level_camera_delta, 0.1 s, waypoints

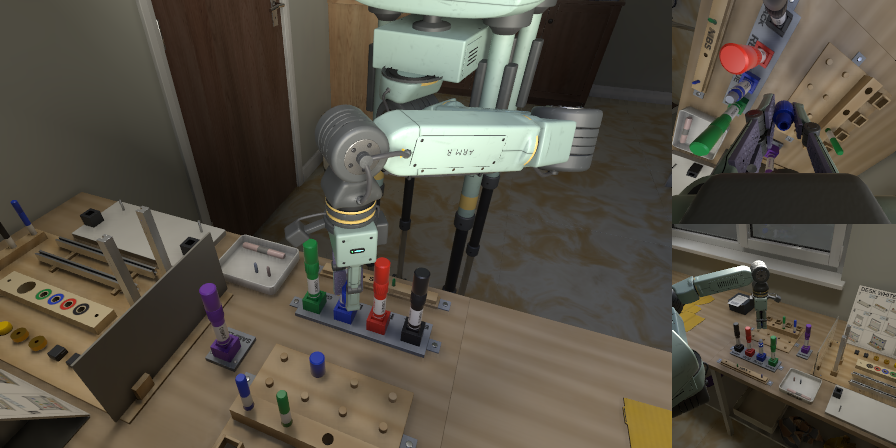R 13 452 409, 0 100 0, 17 0 -99, 23. Base. Camera 1355, -1 62 79, 100 2 0

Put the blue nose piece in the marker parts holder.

R501525472499606500477 B500500500
